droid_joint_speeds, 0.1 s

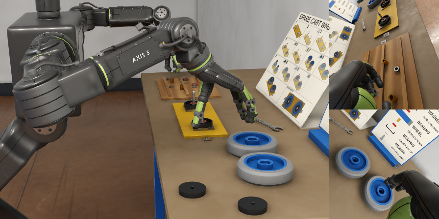R joints 109 89 -91 117 89 -71 15, 417 -375 129, 0 -1 -100, 97 25 0, 96, tips 15 -12 123, 21 106 124, 4 106 125, -13 107 122, -28 104 102. L joints 76 87 -77 94 124 -73 -67, 395 418 34, 1 -2 -100, -38 92 -2, 15, tips 17 -26 107, 18 -68 107, 6 -43 74, -10 -40 66, -21 -39 60. Torso joints 331. Base. Camera 200 -1458 508, 8 95 -31, 100 -9 -2

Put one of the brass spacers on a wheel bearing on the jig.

[0.00, 0.00, 0.00, 0.00, 0.00, 0.00, 0.00, 0.00, 0.000, 0.000, 0.000, 0.000, 0.000, 0.000, 0.000, 0.000, 0.000, 0.000, 0.000, 0.000, 0.000, 0.000, 0.000, -0.22, 0.01, -0.12, 0.01, 0.03, 0.28, -0.19, 0.88, 0.001, -0.030, -0.010, 0.000, 0.020, 0.000, 0.000, 0.000, 0.000, 0.000, 0.000, 0.000, 0.000, 0.000, 0.000, 0.000, 0.000, 0.000, 0.00]
